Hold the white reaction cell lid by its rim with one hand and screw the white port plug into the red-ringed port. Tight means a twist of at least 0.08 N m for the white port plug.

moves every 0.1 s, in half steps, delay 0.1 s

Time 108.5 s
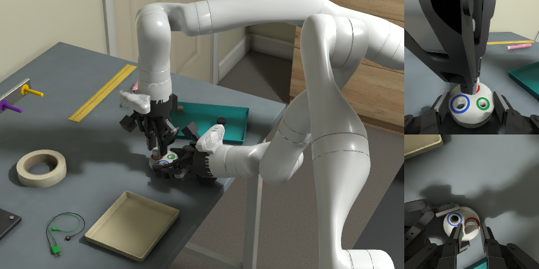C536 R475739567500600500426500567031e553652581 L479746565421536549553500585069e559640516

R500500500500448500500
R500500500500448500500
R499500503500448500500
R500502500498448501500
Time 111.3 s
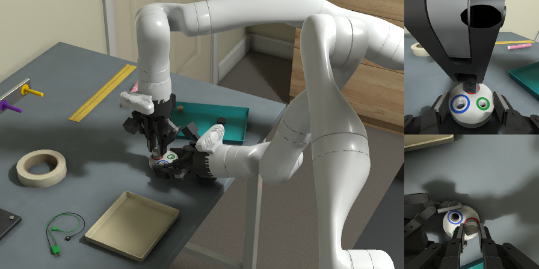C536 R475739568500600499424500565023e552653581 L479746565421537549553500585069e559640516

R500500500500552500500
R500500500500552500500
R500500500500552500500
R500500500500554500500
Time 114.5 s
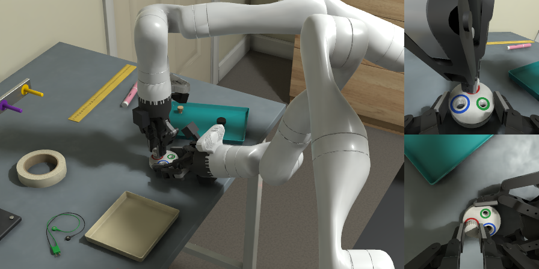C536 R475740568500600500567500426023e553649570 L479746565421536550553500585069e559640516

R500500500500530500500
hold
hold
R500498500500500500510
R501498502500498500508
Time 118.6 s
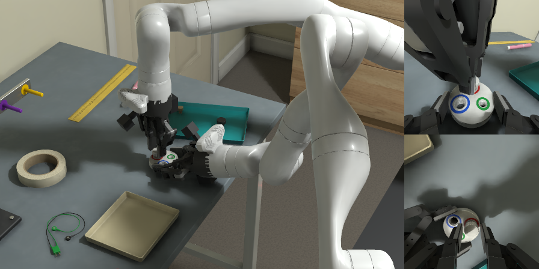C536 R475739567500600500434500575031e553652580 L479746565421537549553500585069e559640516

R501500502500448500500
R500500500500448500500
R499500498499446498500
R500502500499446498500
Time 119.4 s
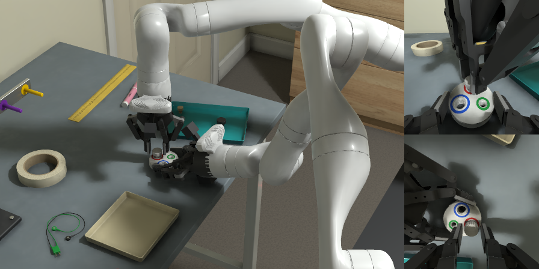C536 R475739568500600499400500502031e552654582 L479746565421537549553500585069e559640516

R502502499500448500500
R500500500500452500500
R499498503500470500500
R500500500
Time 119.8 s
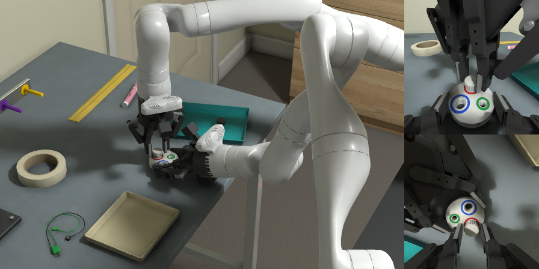C536 R475739568500600500406500465031e552655583 L479746565421537549553500585069e559640516

hold
hold
R500500500500502500487
R500500500
R500500500500504500500
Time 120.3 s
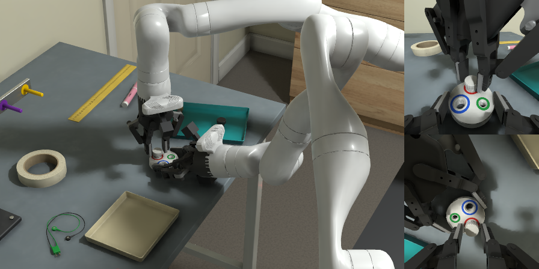C536 R475740568500600499406500465031e552655583 L479746565421537549553500585069e559640516

R500500500500510500500
R500500500500526500500
R500500500500544500500
R499500498500552500500
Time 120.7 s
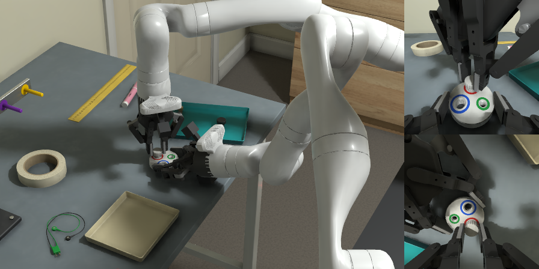C536 R475740568501600499403500475023e552655582 L479746565421536549553500585069e559640516

R499500498500554500492e501498502
R500500500500552500500e502496504
R500500500500552500500e503496501
R500500500500552500500
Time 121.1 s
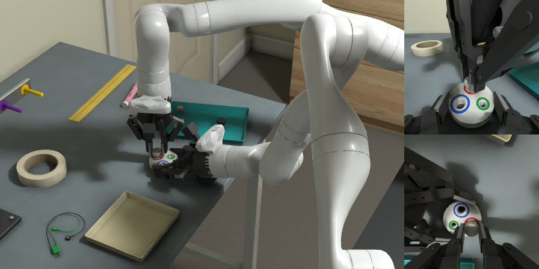C536 R475740568500600499401500515023e552654582 L479746565421536549553500585069e559640516

R500500500500552500500
R500500500500552500500
R500500500500554500500
R500500500500554500500
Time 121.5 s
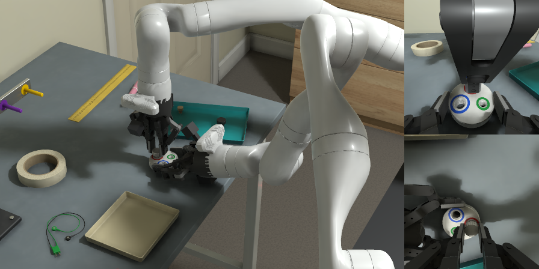C536 R475740568500600499415501553023e552653582 L479746565421537549553500585069e559640516

R500500500500552500500
R500500500500552500500
R500500500500552500500
R498500501500552500500
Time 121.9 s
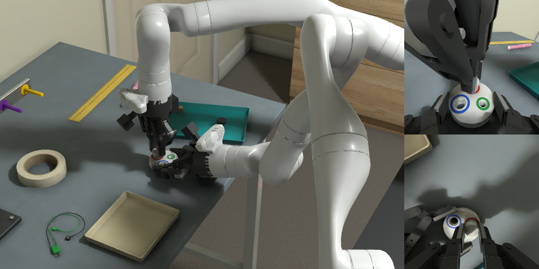C536 R475740568500600499443501582023e553652580 L479746565421537549553500585069e559640516

R498500501500552500500
R498500501500554500500
R500500500500554500500
R500500500500552500500
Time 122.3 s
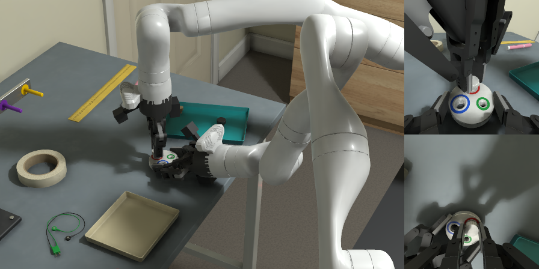C536 R475740568500600499481501598023e553651579 L479746565421537549553500585069e559640516

R500500500500552500500
R500500500500552500500
R500500500500552500500
R498500501500552500500
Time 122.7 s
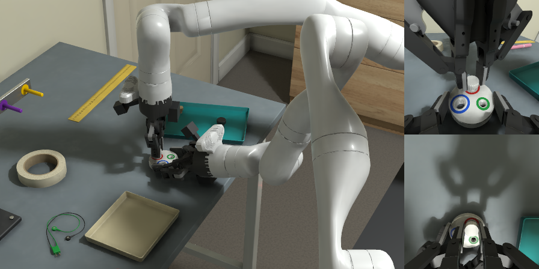C536 R475740568499600500521501598023e553650578 L479746565421536549553500585069e559640516

R498500501500552500500
R498500501500554500500
R498500501500554500500e500500500
R499500503500552500500
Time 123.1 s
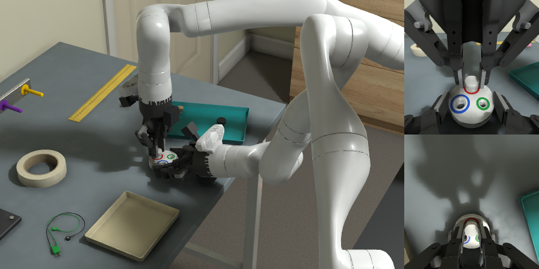C536 R475740567499600500559500581023e553650576 L479746565421537549553500585069e559640516

R501500502500552500500
R501500502500552500500
R500500500500552500500
R498500501500552500500
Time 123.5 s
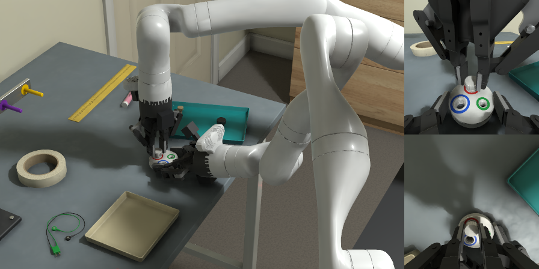C536 R475740568499600500586500551023e553649575 L479746565421536550553500585069e559640516

R498500501500552500500
R498500501500554500500
R501500502500554500500
R501500502500552500500
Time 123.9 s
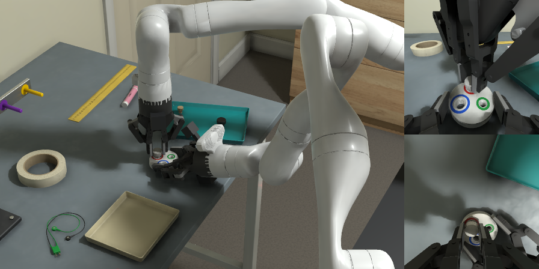C536 R475740567500600500599500513023e553649573 L479746565421536550553500585069e559640516

R501500502502552499500
R498500501502552499500
R500500500500552500500
R501500502500552500500
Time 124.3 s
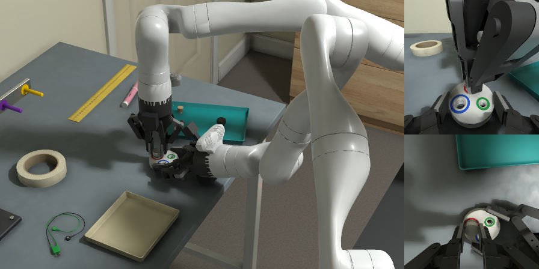C536 R475740567500600501595500468023e553649571 L479746565421537550553500585069e559640516

R501500502500552500500
R501500502500554500500
R500500500500554500500
R500500500500552500500
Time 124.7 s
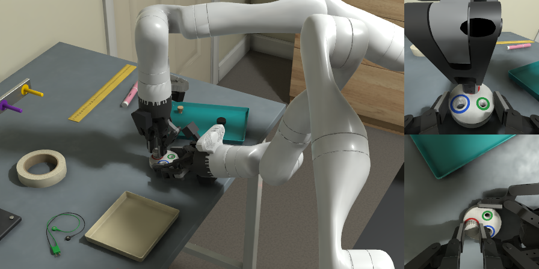C536 R475740568500600500574500432023e553649569 L479746565421536550553500585069e559640516

R500500500500548500500
R500500500500530500500
hold
hold
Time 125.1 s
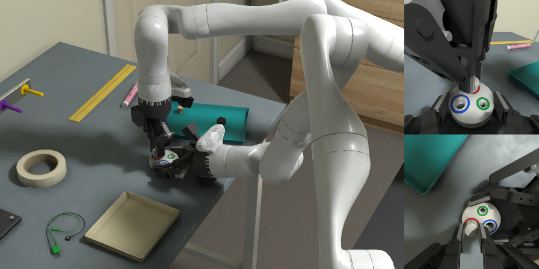C536 R475740567500600500552500415023e553649568 L479746565421536550553500585069e559640516

R501500502500498500510
R501500502500498500508
R501500502500496500500
R501500502500490500500
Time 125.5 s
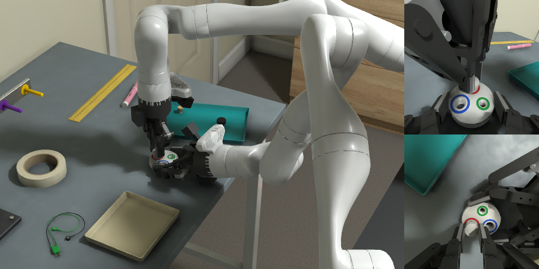C536 R475740567500600500552500415023e553649568 L479746565421536550553500585069e559640516

R501500502500474500500
R500498500500456500500e499504512
R498498496500448500500e499504512
R499500498500446500500
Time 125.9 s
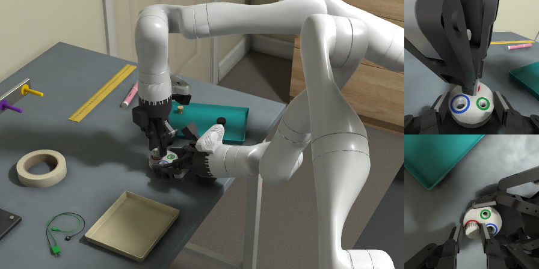C536 R475740568500600500568500427031e553649570 L479746565421537549553500585069e559640516

R502502499500446500500
R500502500500448500500
R500500500500448500500
R500500500500448500500
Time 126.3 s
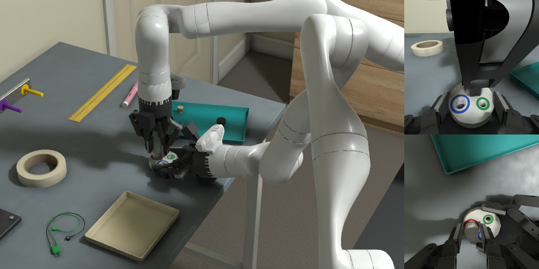C536 R475740568500600500592500460031e553649571 L479746565421537549553500585069e559640516

R500500500500448500500
R499500498500446500500
R500500500500448500500
R500500500500448500500
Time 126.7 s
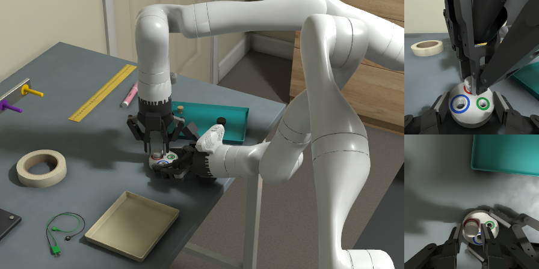C536 R475740568500600500600500500031e553649573 L479746565421537549553500585069e559640516

R500500500500448500500
R500502500500448500500
R500502500500448500500
R500500500500448500500
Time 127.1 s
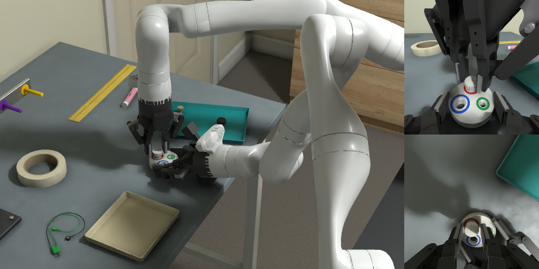C536 R475740568500600500590500544031e553650574 L479746565421537549553500585069e559640516

R500500500500448500500
R501500502500448500500
R500500500500448500500
R500500500500446500500
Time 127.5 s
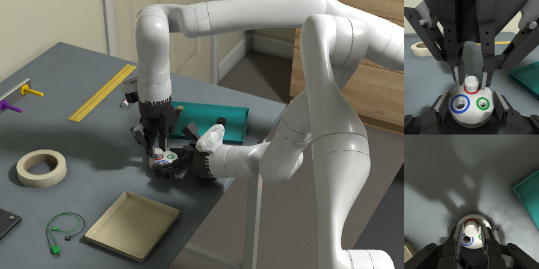C536 R475740568500600500565500576031e553650576 L479746565421537549553500585069e559640516

R499500498500446500500
R500500500500448500500
R500500500498448501500e500502515
R500500500500448500500e501502517
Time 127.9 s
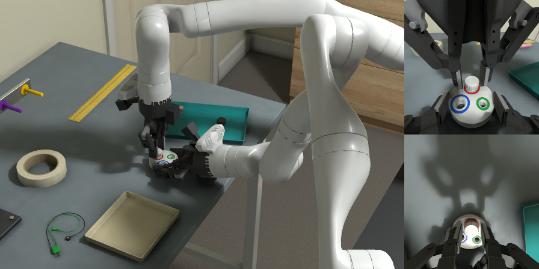C536 R475740567500600500529500596031e553650577 L479746565421537549553500585069e559640516

R501500502500448500500e501504511
R501500497500448500500
R499500503500448500500
R499500498500448500500
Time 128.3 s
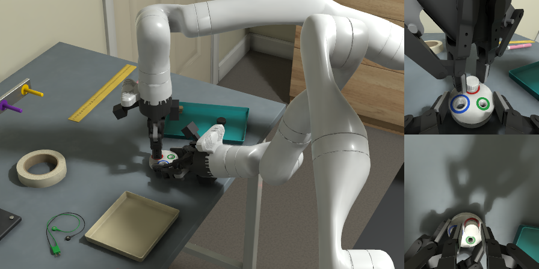C536 R475740568500600500494500600031e553651579 L479746565421537549553500585069e559640516

R500500500500448500500
R499500498500446500500
R498500501500448500500
R500500500498448501500
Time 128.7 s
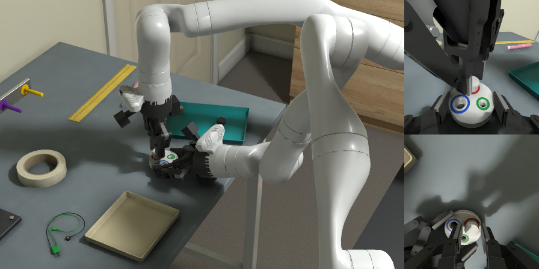C536 R475740567500600500454500589031e553652580 L479746565421537549553500585069e559640516

R501500502500448500500
R501500502500448500500
R499500498500448500500
R501502502500448500500
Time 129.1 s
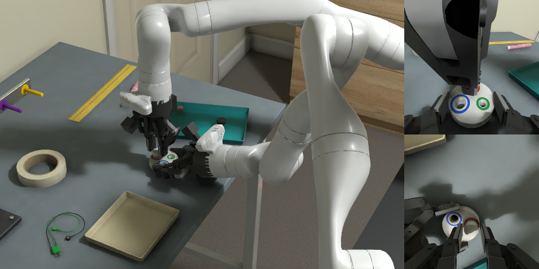C536 R475740567499600500419500559031e553652581 L479746565421537549553500585069e559640516

R500502500499448498500
R500500500500448500500
R501500497500446500500
R500498500500446500500
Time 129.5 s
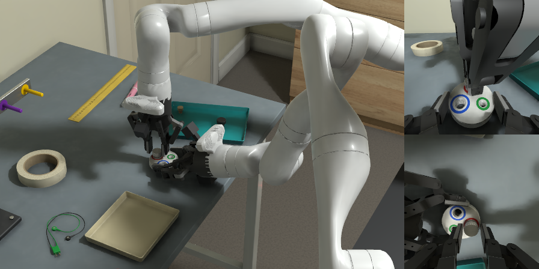C536 R475740568500600499404500528031e552653582 L479746565421537549553500585069e559640516

R500500500500448500500
R500502500500448500500
R500500500500448500500
R500500500500452500500
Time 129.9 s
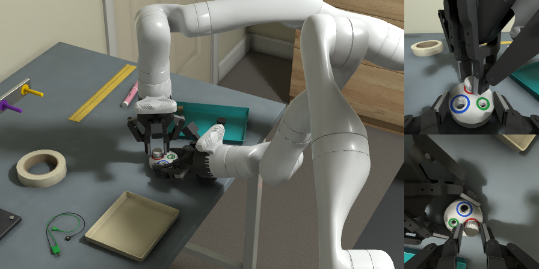C536 R475740567500600499402500482031e552654583 L479746565421537549553500585069e559640516

R500500500500470500500
hold
hold
hold
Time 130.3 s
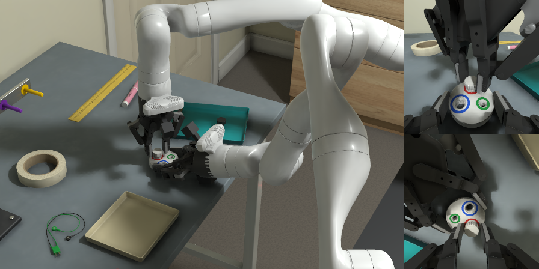C536 R475740567500600499407500464031e552654583 L479746565421537549553500585069e559640516

R500500500500502500488
hold
R501500502500504500500
R500500500500510500500
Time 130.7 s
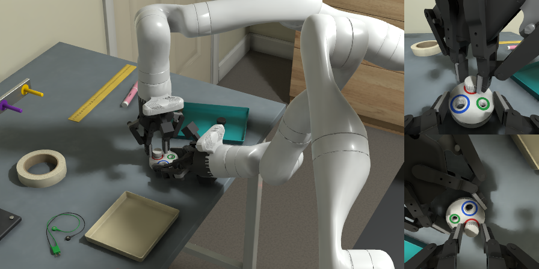C536 R475740567500600499406500465031e552654583 L479746565421537549553500585069e559640516

R498500501500528500500
R500500500500544500500e498504501
R500500500500552500492
R500500500500552500500
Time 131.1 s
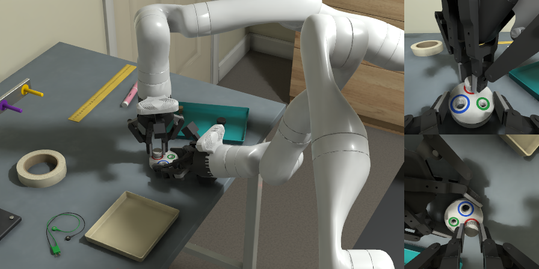C536 R475740567500600499400500494023e552655583 L479746565421537549553500585069e559640516

R500500500500552500500
R500500500500552500500
R500500500500552500500
R500500500500554500500
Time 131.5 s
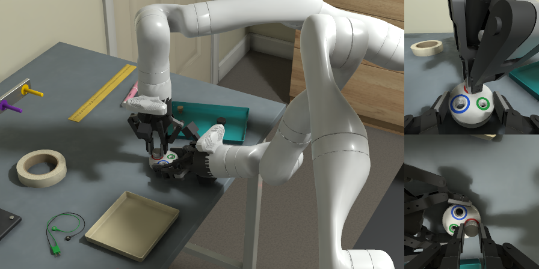C536 R475740568500600499404500529023e552654582 L479746565421537549553500585069e559640516

R500500500500554500500
R500500500500552500500
R500500500500552500500
R500500500500552500500
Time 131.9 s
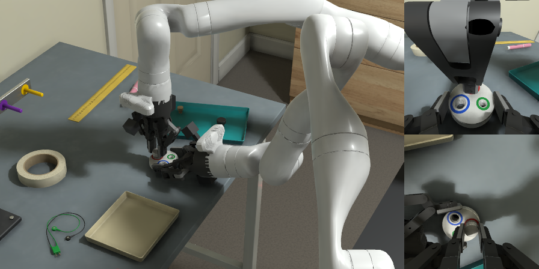C536 R475740568500600499424500565023e552653581 L479746565421537549553500585069e559640516

R500500500500552500500
R500500500500552500500
R500500500500552500500
R500500500500552500500
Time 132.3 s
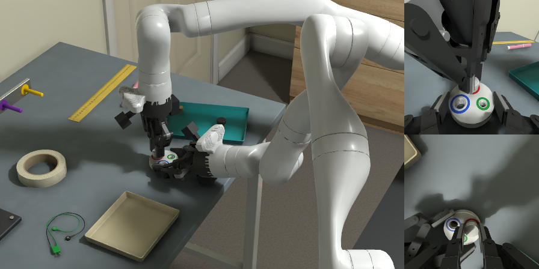C536 R475740568499600500456500590023e553652580 L479746565421537549553500585069e559640516

R500500500500552500500
R500500500500554500500
R500500500500554500500
R500500500500552500500
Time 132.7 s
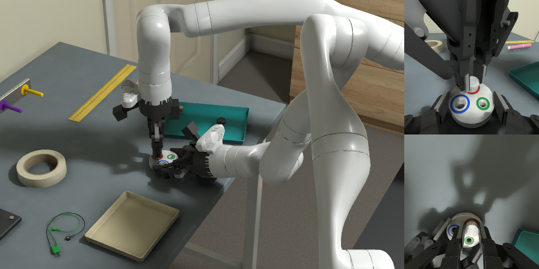C536 R475740568499600500496500600023e553651578 L479746565421537549553500585069e559640516

R500500500500552500500e500500500
R500500500500552500500
R500500500500552500500
R500500500500552500500
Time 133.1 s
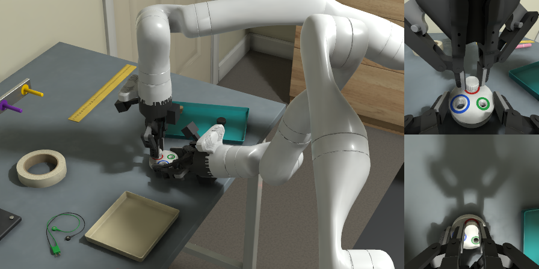C536 R475740567499600500536500593023e553650578 L479746565421537549553500585069e559640516

R500500500500552500500
R500500500500552500500
R500500500500554500500
R500500500500554500500
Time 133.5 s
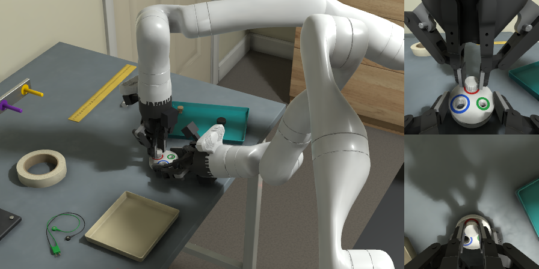C536 R475740568500600500570500572023e553650576 L479746565421537549553500585069e559640516

R500500500500552500500
R500500500500552500500
R500500500500552500500
R500500500500552500500
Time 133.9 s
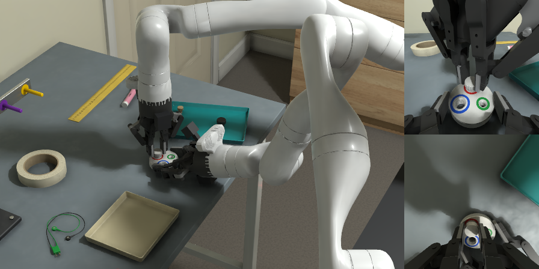C536 R475740568500600501593500538023e553650574 L479746565421537549553500585069e559640516

R500500500500552500500
R500500500500552500500
R500500500500552500500
R500500500500552500500
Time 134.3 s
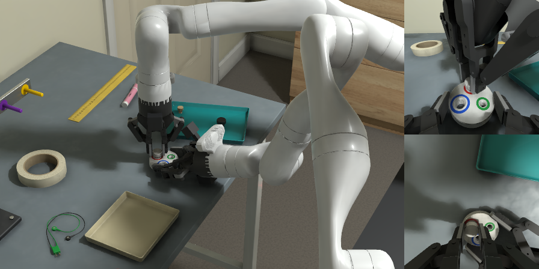C536 R475740568500600501600500493023e553649572 L479746565421537549553500585069e559640516

R500500500500554500500
R500500500500554500500
R500500500500552500500
R500500500500552500500
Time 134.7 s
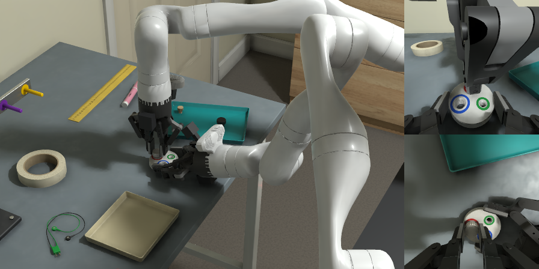C536 R475740568500600501591500458023e553649571 L479746565421537549553500585069e559640516

R500500500500552500500
R500500500500552500500
R500500500500552500500e500498500
R500500500500548500500e501500502
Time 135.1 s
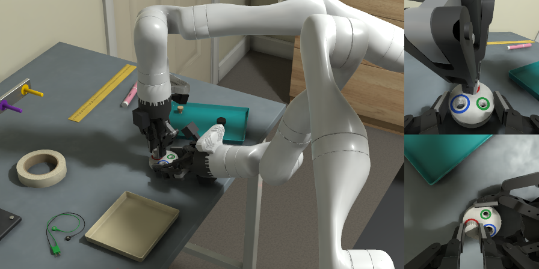C536 R475740567500600500563500422023e553649569 L479746565421537549553500585069e559640516

R500500500500530500500
hold
hold
R500500500500500500510
R500500500500498500508
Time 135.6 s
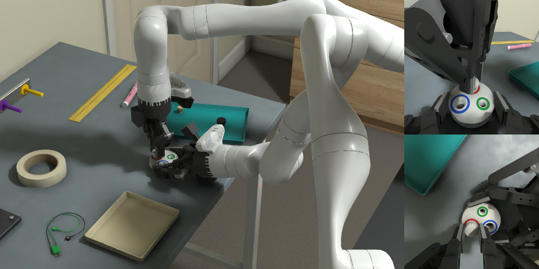C536 R475740567500600500552500415023e552650569 L479746565421537549553500585069e559640516

R500500500500496500500
R500500500500490500500
R500500500500472500500
R501500502500456500500
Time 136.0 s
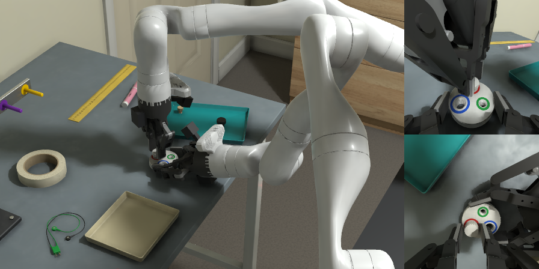C536 R475740567500600500558500418031e553650569 L479746565421537549553500585069e559640516

R501500502500448500500
R500500500500448500500
R499500498500448500500
R500500500500448500500
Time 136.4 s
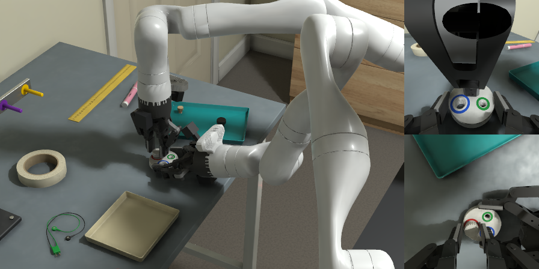C536 R475740567500600500585500447031e553650571 L479746565421537549553500585069e559640516

R501502502500448500500
R500500500500448500500
R500498500500448500500
R500500500500448500500
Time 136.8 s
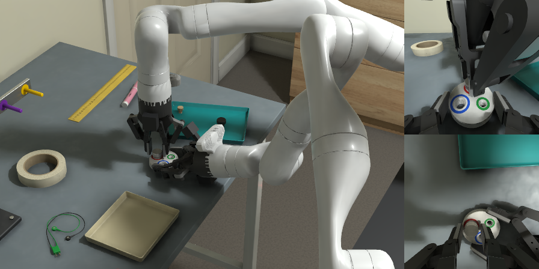C536 R475740567500600501599500485031e553650572 L479746565421537549553500585069e559640516

R501502502500448500500
R500502500500446500500
R499500498500446500500
R499500498500448500500
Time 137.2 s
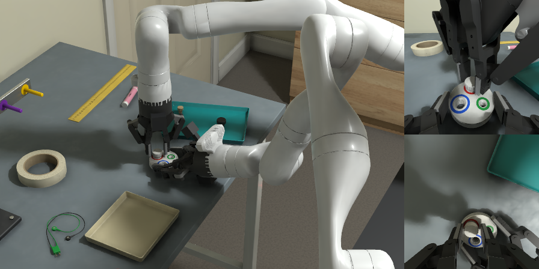C536 R475740568500600501597500526031e553650573 L479746565421537549553500585069e559640516

R500500500500448500500
R501500502498448501500
R500500500498448501500
R498498501501448502500
